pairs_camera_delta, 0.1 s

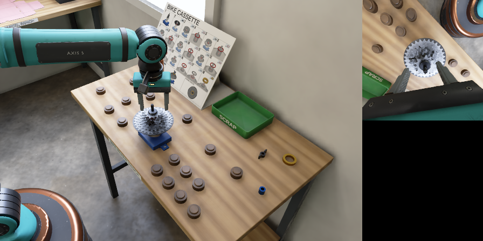R -88 -47 978, 0 73 69, -100 2 -2, 68. Base. Camera 789, 0 -73 -69

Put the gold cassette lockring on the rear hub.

position x=+36 y=-28 z=-37 grip=-10 | base forward=+0 left=+0 turn_left=+0.0
